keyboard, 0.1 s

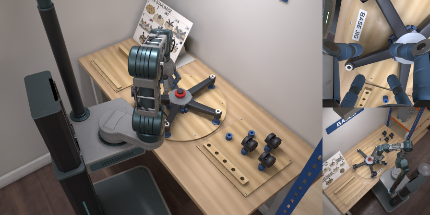R -5 930 1002, 0 100 1, 98 0 19, 68, tips 0 -44 157, 43 0 157, 0 43 157, -44 0 157. Base. Camera 1130, -1 73 68, 100 1 0

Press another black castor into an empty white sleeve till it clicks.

> d25 f4 s14 q2
